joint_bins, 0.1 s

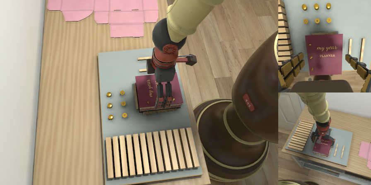R joints 17 21 35 103 0 20 -7, 491 -142 854, 1 0 -100, -18 -98 0, 132. Torso joints 279. Base. Camera 670 167 1555, -14 -40 -91, -95 30 1

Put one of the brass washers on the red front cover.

124 130 124 122 128 136 130 178 128 128 128 128
